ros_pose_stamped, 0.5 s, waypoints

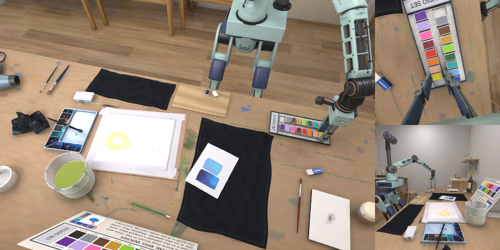R 510 385 32, 0 0 -100, -100 -1 0, 35. Base. Camera 1176 5 936, -52 -16 -84, -26 97 -2
pose: {position: {x: 0.5103, y: 0.3850, z: 0.0318}, orientation: {x: -0.711, y: 0.703, z: 0.001, w: 0.002}}
gripper: {position: 0.0351}
base: {forward: 0.0000, left: 0.0000, turn_left: 0.000}

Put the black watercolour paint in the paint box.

pose: {position: {x: 0.5085, y: 0.3763, z: 0.0556}, orientation: {x: -0.708, y: 0.706, z: 0.004, w: 0.001}}
gripper: {position: 0.0352}
base: {forward: -0.0004, left: -0.0002, turn_left: 0.000}
